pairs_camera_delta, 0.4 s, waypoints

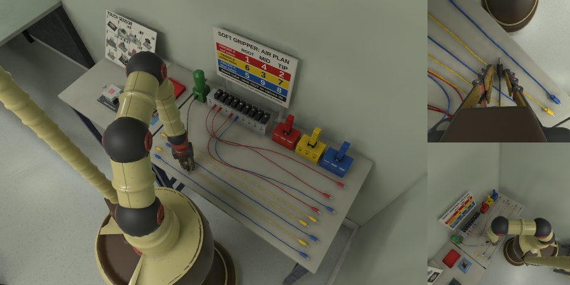R -126 114 1439, 9 51 85, -99 16 1, 27. Base. Camera 2135, -9 -52 -85

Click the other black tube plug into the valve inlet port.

position x=+0 y=+3 z=+4 rotation rx=+0.1 ry=+0.1 rz=+0.0 grip=-27 | base forward=+0 left=+0 turn_left=+0.0
